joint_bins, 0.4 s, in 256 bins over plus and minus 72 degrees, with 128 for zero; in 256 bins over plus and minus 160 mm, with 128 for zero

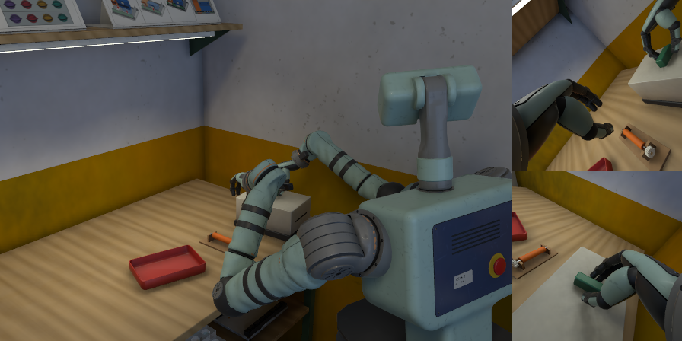R joints 75 12 -4 57 75 -96 33, 678 -18 924, -20 39 -90, 88 47 0, 26, tips 12 20 104, 18 58 105, 3 59 106. L joints 49 26 -13 124 45 -117 73, 578 161 976, 42 0 -91, -91 -1 -42, 34, tips 13 -16 104, 18 -62 105, 4 -63 105. Torso joints 176. Base. Camera -477 728 1502, 81 -47 -35, -50 -87 1

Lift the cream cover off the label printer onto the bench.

128 128 128 128 128 128 128 0 130 146 124 128 115 124 128 116 122 128 128 128 128 128 128 128 107 128 128 128 128 128 128 128 128 128 128 128 128 128
